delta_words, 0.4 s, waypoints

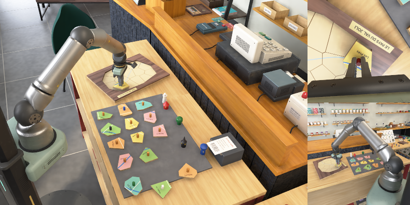R -175 1084 1443, -1 100 0, -25 0 -97, 10. Base. Camera 1134, 1 65 76, 100 -1 0

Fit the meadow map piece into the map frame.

R down 14 near 1 tipaway 0 close 10 B500500500
